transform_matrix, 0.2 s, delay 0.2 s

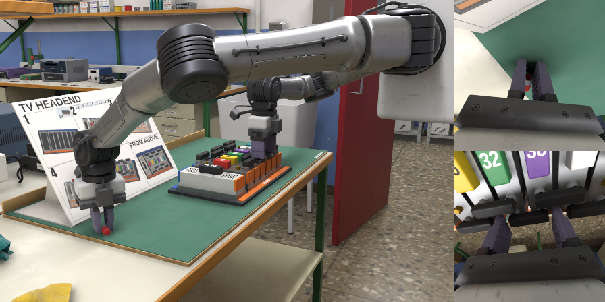R 410 -21 103, 0 -1 -100, 1 -100 1, 63. L 586 433 25, 0 0 -100, -55 -83 0, 14. Base. Camera -74 1098 417, 46 -85 -25, -88 -47 -1
right matrix: 1.000 0.008 -0.004 0.410 0.007 -1.000 -0.010 -0.021 -0.004 0.010 -1.000 0.103; gripper: 0.063
left matrix: 0.832 -0.554 0.000 0.586 -0.554 -0.832 -0.001 0.433 0.001 0.001 -1.000 0.025; gripper: 0.014
base: 0.000 0.000 0.000

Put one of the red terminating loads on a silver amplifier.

right matrix: 0.993 0.058 0.105 0.414 0.055 -0.998 0.029 -0.015 0.107 -0.023 -0.994 0.129
left matrix: 0.894 -0.444 -0.063 0.576 -0.445 -0.895 0.001 0.397 -0.057 0.027 -0.998 0.062; gripper: 0.007
